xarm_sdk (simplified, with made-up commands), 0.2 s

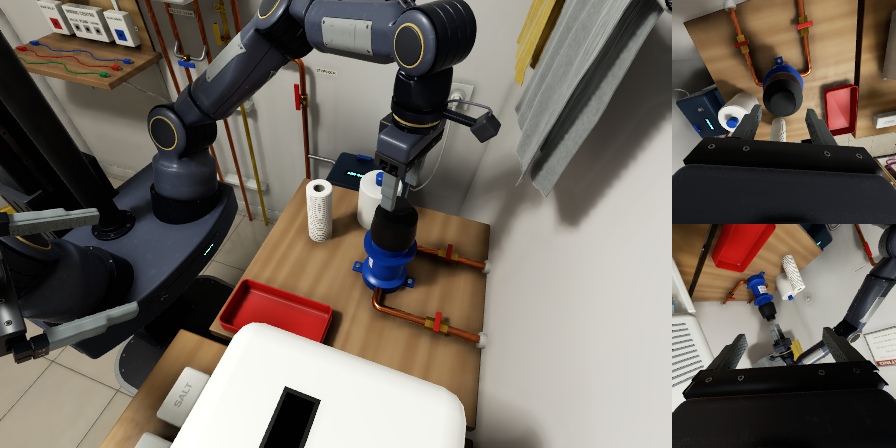R 333 -166 311, 33 84 -43, -82 48 32, 110. L 568 156 248, 0 0 -100, -22 -98 0, 64. Camera 641 -250 615, -27 60 -75, 90 43 2
right.set_servo_cartesian([332.7, -165.7, 311.4, 143.5, 57.9, -152.6])
right.set_gripper_position(850)
left.set_servo_cartesian([567.8, 155.6, 248.3, -180.0, 0.0, -12.8])
left.set_gripper_position(492)

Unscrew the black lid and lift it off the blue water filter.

right.set_servo_cartesian([332.8, -165.8, 311.3, 143.5, 58.0, -152.6])
left.set_servo_cartesian([568.9, 156.2, 239.7, -180.0, 0.0, -12.7])
left.set_gripper_position(469)
